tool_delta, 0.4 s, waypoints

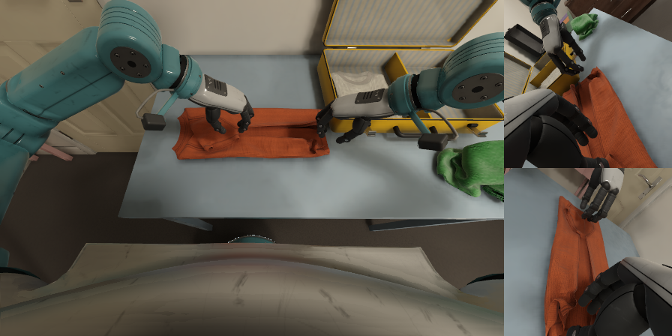R 196 344 241, 0 100 0, -87 0 50, 28, tips 15 26 125, 21 68 125, 4 68 126. L -49 328 251, -1 100 7, -98 1 -19, 28, tips 15 -26 125, 21 -68 125, 4 -69 125. Base. Head 1 66. Camera 408, 0 91 41, 100 0 0

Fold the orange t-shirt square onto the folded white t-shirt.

R504499509500500497500t500500500i500500500m500500500 L459351488498508475501t500500500i500500500m500501500 B500500500
